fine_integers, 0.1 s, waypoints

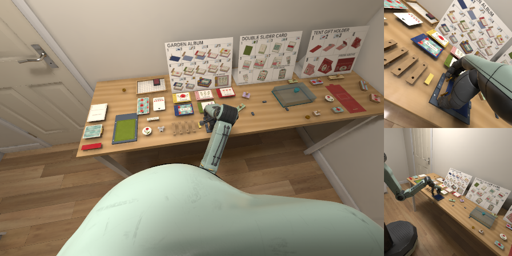R 515 -275 33, 2 -1 -100, 98 -17 2, 64, tips 19 15 149, 31 97 150, 8 97 150, -13 49 80. Base. Head -19 58. Camera 96 -23 720, 51 -18 -84, -33 -94 0
51507,-27484,3314,23922,20114,158,6361,1929,1458,14866,3086,9732,15023,817,9726,14995,-1347,4859,7991,0,0,0,-3354,10046

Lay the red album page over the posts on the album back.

51763,-27651,5621,23921,20114,158,7547,1927,741,14866,3086,10499,15023,817,10494,14995,-1346,4859,8012,0,0,0,-3354,10046
